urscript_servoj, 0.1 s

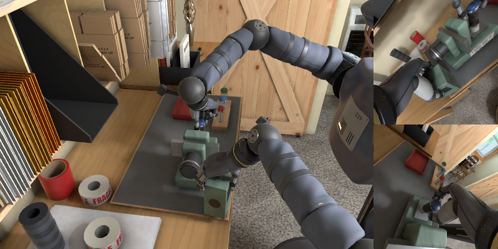R joints 114 5 -117 70 -69 113 -18, 546 -104 147, 0 0 -100, -31 -95 0, 37, tips 15 21 124, 24 73 126, 6 72 125, -10 40 66, -21 39 60. L joints 100 52 -92 125 67 -70 59, 491 136 126, 0 0 -100, -95 31 0, 53, tips 15 -14 124, 20 -82 125, 4 -82 125, -13 -82 122, -28 -81 109. Torso joints 756. Base. Camera 520 702 751, 7 -80 -60, -100 -6 -4
servoj([1.9847, 0.0936, -2.0482, 1.2154, -1.2101, 1.9681, -0.3114]) # right
rq_move(157) # right
set_thumb([0.015, 0.021, 0.124]) # right
set_index([0.024, 0.073, 0.126]) # right
set_middle([0.006, 0.072, 0.125]) # right
set_ring([-0.010, 0.040, 0.066]) # right
set_little([-0.021, 0.039, 0.060]) # right
servoj([1.7432, 0.9093, -1.6102, 2.1772, 1.1708, -1.2302, 1.0381]) # left
rq_move(114) # left
set_thumb([0.015, -0.014, 0.124]) # left
set_index([0.020, -0.082, 0.125]) # left
set_middle([0.004, -0.082, 0.125]) # left
set_ring([-0.013, -0.082, 0.122]) # left
set_little([-0.028, -0.081, 0.109]) # left
set_torso([0.756])
set_base([0.000, 0.000, 0.0000])

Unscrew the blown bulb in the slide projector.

servoj([1.9859, 0.0964, -2.0480, 1.2206, -1.2120, 1.9660, -0.3127]) # right
rq_move(186) # right
set_thumb([0.015, 0.026, 0.124]) # right
set_index([0.024, 0.066, 0.125]) # right
set_middle([0.006, 0.067, 0.125]) # right
servoj([1.7443, 0.9088, -1.6094, 2.1778, 1.1717, -1.2316, 1.0388]) # left
rq_move(153) # left
set_thumb([0.019, -0.069, 0.100]) # left
set_index([0.021, -0.049, 0.117]) # left
set_middle([0.004, -0.063, 0.121]) # left
set_ring([-0.012, -0.075, 0.121]) # left
set_little([-0.027, -0.079, 0.109]) # left
set_base([0.000, 0.000, -0.0003])
